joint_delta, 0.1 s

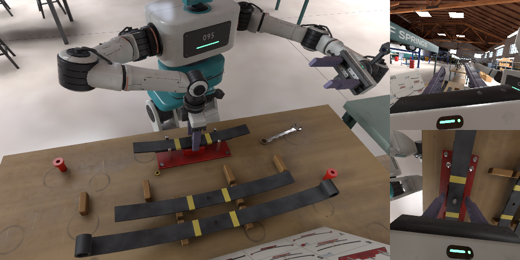R joints 117 47 -118 129 -80 73 5, 344 -180 68, 0 0 -100, 95 -32 0, 66. L joints 81 40 -71 65 0 73 -68, 546 82 392, -13 -96 25, -94 20 27, 62. Torso joints 345. Base. Camera 795 -484 743, -54 37 -75, 54 84 3

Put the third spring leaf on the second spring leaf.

R506501505500508506498500 B500500500
